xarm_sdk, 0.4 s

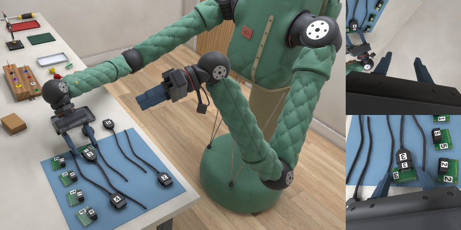R 961 -16 18, -9 65 -75, 99 13 -1, 62. L 861 210 296, 89 -28 -35, 44 46 77, 54. Camera 1215 771 769, -50 -61 -61, -79 61 4
right.set_servo_cartesian([961.2, -16.0, 17.7, -179.6, -41.1, 97.3])
right.set_gripper_position(478)
left.set_servo_cartesian([861.5, 209.7, 295.5, 114.3, 32.2, 85.9])
left.set_gripper_position(420)

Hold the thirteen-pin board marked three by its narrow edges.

right.set_servo_cartesian([962.2, -19.4, 32.4, -179.7, -41.2, 97.3])
